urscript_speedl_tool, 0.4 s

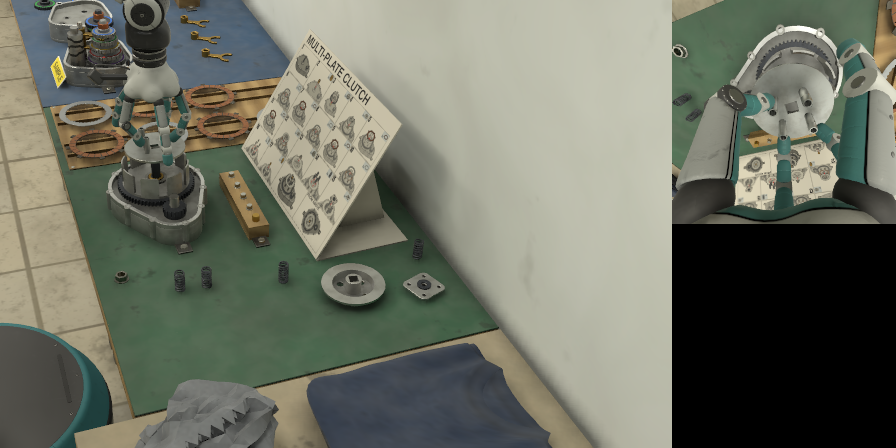R -288 888 1506, 0 100 -1, 74 0 67, 59, tips 0 -31 147, 86 -28 146, 29 39 147, -19 27 147, -86 -28 147. Base. Camera 1859, 3 58 81, 100 -6 0

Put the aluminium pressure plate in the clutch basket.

speedl(in_tool([0.020, 0.003, 0.009, 0.00, 0.00, 0.00]), a=5)
rq_move(185)
set_thumb([0.000, 0.000, 0.000])
set_index([0.000, 0.000, 0.000])
set_middle([0.000, 0.000, 0.000])
set_ring([0.000, 0.000, 0.000])
set_little([0.000, 0.000, 0.000])
set_base([0.000, 0.000, 0.000])
